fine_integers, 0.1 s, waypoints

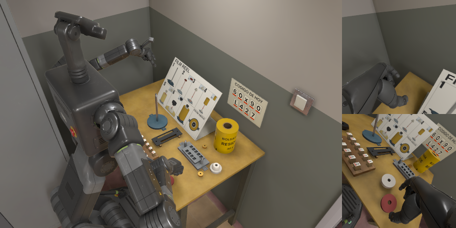R 202 -244 54, -2 5 -100, 95 31 0, 46, tips 15 5 124, 15 89 126, 6 44 74, -10 40 66, -21 39 60. L 548 366 228, 42 -27 -87, -54 -84 0, 36, tips 15 -12 125, 16 -83 125, 6 -44 74, -10 -40 66, -22 -39 60. Base. Camera -234 -826 1097, 45 59 -67, 79 -61 0
20204,-24441,5375,-18177,-25001,-481,4569,1548,546,12393,1505,8859,12570,618,4371,7401,-986,4040,6618,-2138,3926,5963,54808,36582,22791,27819,-8256,7468,3645,1519,-1164,12451,1553,-8255,12536,611,-4363,7425,-1016,-4029,6627,-2164,-3922,5963,0,0,0

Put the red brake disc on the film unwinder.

19807,-23869,2496,-18265,-25032,-469,4531,1543,540,12392,1508,8876,12569,550,4366,7405,-947,4056,6652,-2114,3949,6013,54787,36630,22793,27821,-8255,7454,3646,1521,-1135,12452,1556,-8273,12537,614,-4333,7399,-1018,-4034,6631,-2138,-3920,5972,-52,-29,-3
